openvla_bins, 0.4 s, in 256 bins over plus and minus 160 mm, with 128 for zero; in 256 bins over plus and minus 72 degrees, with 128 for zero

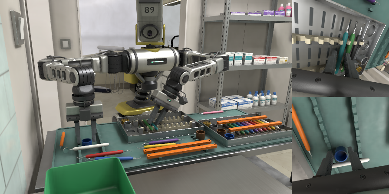R -197 137 756, -1 96 27, 95 -7 30, 37. L 30 100 902, -48 87 8, -82 -42 -39, 19. Base. Camera 370, 0 -96 -27

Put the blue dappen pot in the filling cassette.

128 129 128 128 128 128 0 128 128 128 128 128 128 45 128 128 128
